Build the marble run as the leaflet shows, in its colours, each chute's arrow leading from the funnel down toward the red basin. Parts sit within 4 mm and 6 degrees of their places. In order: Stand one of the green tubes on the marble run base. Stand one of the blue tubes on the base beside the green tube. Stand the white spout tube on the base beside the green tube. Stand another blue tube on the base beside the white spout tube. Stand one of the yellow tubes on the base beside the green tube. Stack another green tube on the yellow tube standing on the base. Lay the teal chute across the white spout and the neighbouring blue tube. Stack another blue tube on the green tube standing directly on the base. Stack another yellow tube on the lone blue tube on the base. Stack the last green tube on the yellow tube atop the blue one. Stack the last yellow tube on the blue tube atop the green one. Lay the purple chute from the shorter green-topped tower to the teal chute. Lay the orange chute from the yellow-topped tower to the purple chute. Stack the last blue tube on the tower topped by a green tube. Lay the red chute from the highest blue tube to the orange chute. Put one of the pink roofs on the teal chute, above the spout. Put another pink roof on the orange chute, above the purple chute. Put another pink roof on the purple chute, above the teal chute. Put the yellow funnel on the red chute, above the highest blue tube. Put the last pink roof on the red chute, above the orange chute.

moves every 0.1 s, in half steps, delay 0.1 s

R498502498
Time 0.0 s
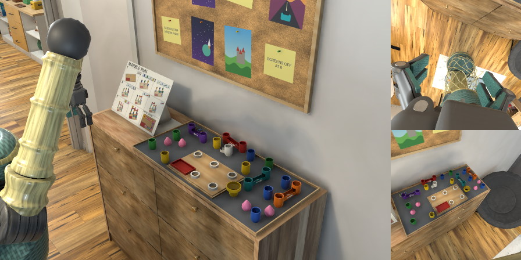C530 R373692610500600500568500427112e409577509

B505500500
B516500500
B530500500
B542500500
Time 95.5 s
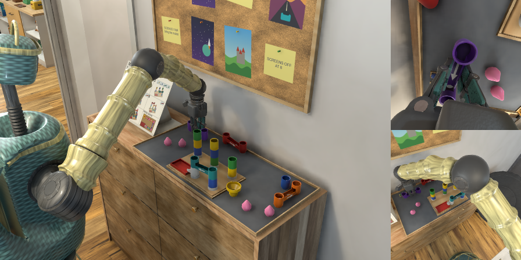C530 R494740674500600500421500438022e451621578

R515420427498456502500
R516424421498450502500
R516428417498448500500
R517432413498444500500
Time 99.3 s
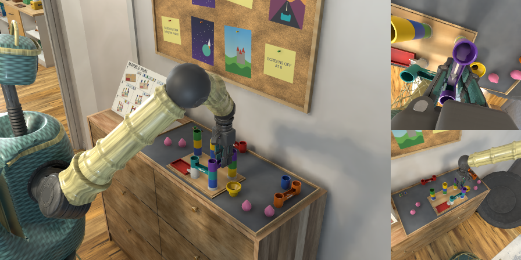C530 R520724582500600500566500425022e490601483

R498506498
hold
R498506498500500500520
R498504498
R498500500
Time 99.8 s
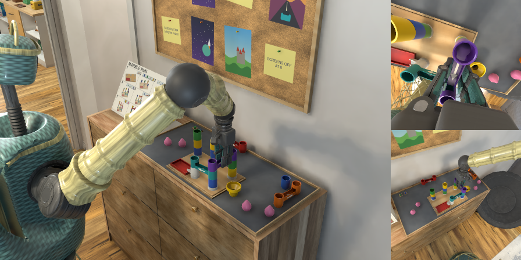C530 R520724582500600500566500425023e490601483

R498496500
R496494500
R496486498
R498474498
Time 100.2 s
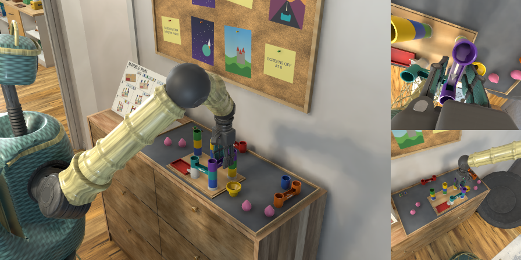C530 R520724582500600500566500425042e490601483

R500456498
R502442498e498500496
R519452492e507508493
R541472481e517518496
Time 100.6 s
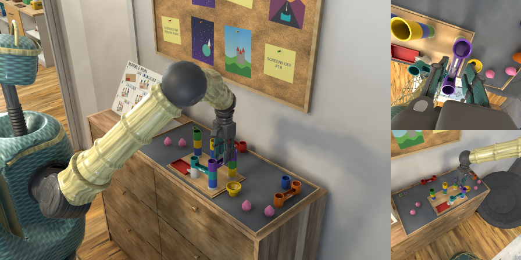C530 R521715582500600500566500425042e487599479

R566492470e529528495
R583506464e537538496
R591516461e540544501
R591524461500498498500e540548505
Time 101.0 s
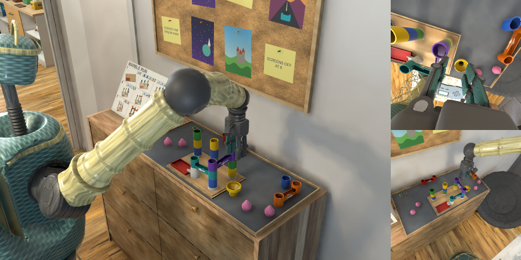C530 R535712576499600500566500425042e491603473

R587528462e541548511
R587530462e541550513
R587534462500498498500e540552517
R583538464e540554521
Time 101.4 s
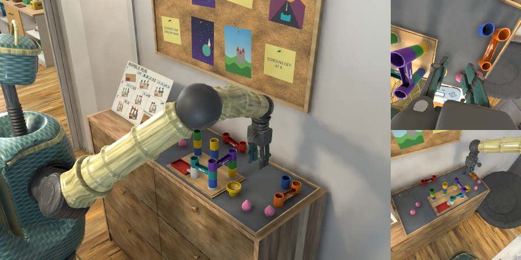C530 R555718568499600500567501426042e498611470

R581544465e541556525
R579548467e541556527
R566550470498498498500e537554529
R549548478
